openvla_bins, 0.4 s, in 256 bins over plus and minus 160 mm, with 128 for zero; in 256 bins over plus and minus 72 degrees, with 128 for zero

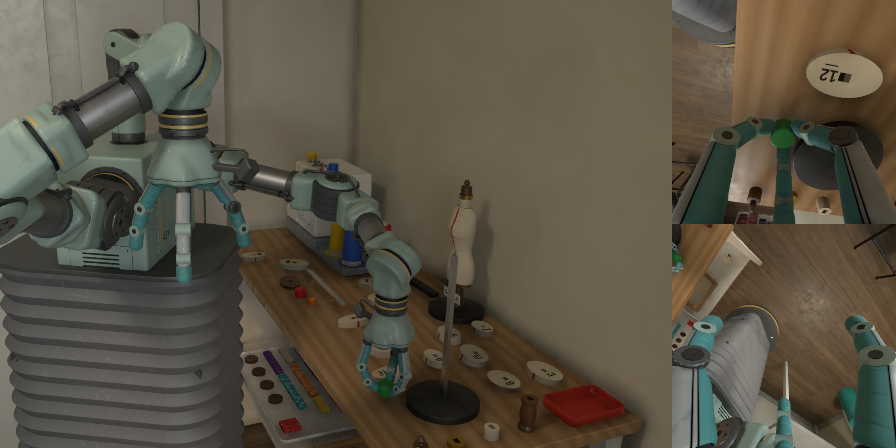R -191 33 893, -2 96 29, -79 16 -59, 142, tips 0 -82 147, 71 41 147, -71 41 147. L 93 298 1286, -4 95 29, 41 -26 88, 23, tips 0 18 146, 17 -10 147, -18 -10 146. Base. Camera 696, 3 -96 -29

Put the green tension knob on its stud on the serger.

128 128 128 128 128 128 255 128 128 128 128 128 128 128 128 128 123 87 181 129 103 120 14 128 128 128 127 128 127 129 129 127 128 128 128
